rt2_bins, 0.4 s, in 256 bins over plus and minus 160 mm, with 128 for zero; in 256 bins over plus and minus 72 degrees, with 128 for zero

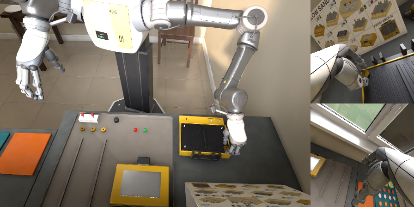R 560 37 442, 0 0 -100, 100 0 0, 104, tips 9 -10 133, 25 112 135, 7 113 135, -11 113 131. L 398 656 75, 0 -1 -100, -87 -49 0, 25, tips 15 -29 134, 26 -71 136, 7 -69 136, -11 -45 64. Base. Camera 856 468 836, -61 -20 -77, -30 95 0

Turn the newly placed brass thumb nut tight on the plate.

0 128 128 128 128 128 128 0 128 128 128 128 128 128 128 128 128 128 128 128 128 128 128 128 128 214 189 128 127 128 128 128 128 128 127 128 128 129 133 128 128 128
